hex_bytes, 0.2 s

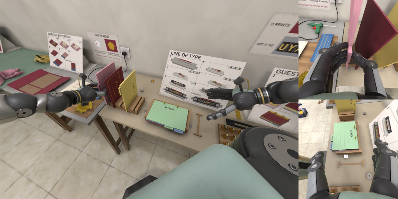R 276 359 311, -74 61 28, 36 0 93, 126, tips 0 -75 145, 23 74 147, 0 74 147, -23 74 147. L -258 387 442, 32 47 82, 93 1 -37, 0, tips 0 10 144, 23 -8 146, 0 -8 146, -23 -8 147. Base. Head -26 46. Camera 534, 0 72 69, 100 0 0

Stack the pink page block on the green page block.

8008008008008008000008008008008008008008008008008008008009A57F07198037F3800FFF800800800800800800800800800800800800800800800800800
